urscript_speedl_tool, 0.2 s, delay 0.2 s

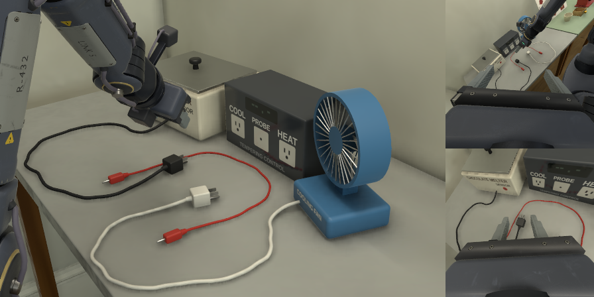R -108 386 878, 19 68 71, 89 19 -41, 47. L -499 137 851, 89 46 0, -18 34 -92, 110. Camera 1347, -2 46 89, 100 4 0

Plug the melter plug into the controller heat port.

speedl(in_tool([-0.070, -0.006, 0.028, -0.58, 0.22, 0.12]), a=5) # right
rq_move(147) # right
speedl(in_tool([0.000, 0.000, 0.000, 0.00, 0.00, 0.00]), a=5) # left
rq_move(0) # left
